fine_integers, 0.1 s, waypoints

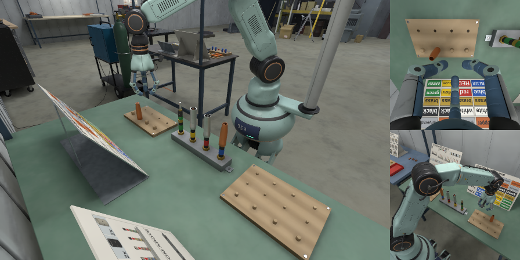R 440 -276 177, 0 1 -100, 49 87 1, 33, tips 0 -24 146, 21 12 146, -22 13 147. Base. Camera 833 404 496, -59 -58 -56, -71 70 2
44005,-27619,17656,-7934,-30394,-83,3306,0,-2418,14623,2104,1229,14641,-2163,1263,14652,0,0,0

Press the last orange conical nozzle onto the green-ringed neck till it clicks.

45161,-34458,13136,-7842,-30505,-5,3314,0,-2429,14631,2100,1216,14646,-2183,1275,14665,21,-62,-3
